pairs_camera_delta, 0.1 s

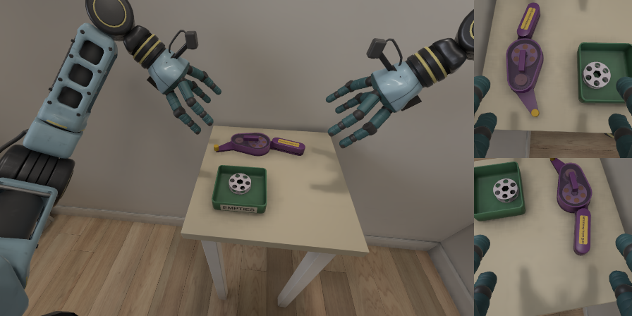R 213 -84 429, -62 42 67, 26 -69 67, 105, tips 19 -61 131, 19 60 131, -19 60 131, -19 -61 131. L -68 -113 458, 64 57 51, -8 72 -69, 105, tips 19 61 131, 19 -61 131, -19 -60 131, -19 60 131. Base. Camera 414, 0 -70 -71

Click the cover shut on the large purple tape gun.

done
